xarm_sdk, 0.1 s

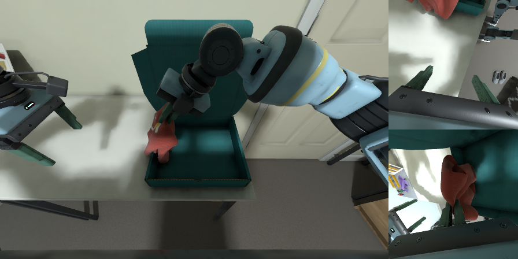R 483 78 179, 0 59 -81, 0 -81 -59, 7. L 413 313 175, 1 0 -100, -100 0 -1, 93. Base. Head 0 49. Camera 231 0 424, 66 0 -75, 0 -100 0
right.set_servo_cartesian([482.9, 78.2, 178.6, -143.6, 0.0, -0.1])
right.set_gripper_position(52)
left.set_servo_cartesian([413.0, 313.0, 174.8, -179.7, 0.2, -90.0])
left.set_gripper_position(722)
base.move(0.0, 0.0, 0.0)
head.move(0.0, 48.7)

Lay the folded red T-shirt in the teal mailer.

right.set_servo_cartesian([483.3, 61.4, 176.7, -141.2, 0.0, -0.1])
right.set_gripper_position(47)
left.set_servo_cartesian([413.0, 313.1, 174.8, -179.7, 0.2, -89.8])
base.move(-0.1, 0.2, 0.0)
